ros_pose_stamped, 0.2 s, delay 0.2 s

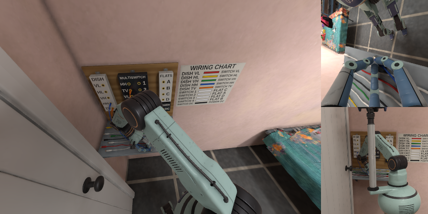R 378 109 868, -50 -48 -72, 51 51 -69, 6, tips 0 -11 147, 10 5 147, -10 6 146. Base. Head -25 43. Camera 47 175 1544, 66 -31 -69, -42 -91 0
pose: {position: {x: 0.3779, y: 0.1095, z: 0.8676}, orientation: {x: -0.359, y: -0.856, z: 0.344, w: 0.145}}
gripper: {position: 0.0064}
thumb: {thumb_x: 0.0000, thumb_y: -0.0110, thumb_z: 0.1469}
index: {index_x: 0.0099, index_y: 0.0055, index_z: 0.1467}
middle: {middle_x: -0.0098, middle_y: 0.0057, middle_z: 0.1465}
base: {forward: 0.0000, left: 0.0000, turn_left: 0.000}
head: {pan: -0.434, tilt: 0.759}

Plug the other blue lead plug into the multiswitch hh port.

pose: {position: {x: 0.3788, y: 0.1091, z: 0.8579}, orientation: {x: -0.358, y: -0.856, z: 0.344, w: 0.144}}
gripper: {position: 0.0057}
thumb: {thumb_x: 0.0000, thumb_y: -0.0110, thumb_z: 0.1470}
index: {index_x: 0.0098, index_y: 0.0053, index_z: 0.1468}
middle: {middle_x: -0.0095, middle_y: 0.0057, middle_z: 0.1465}
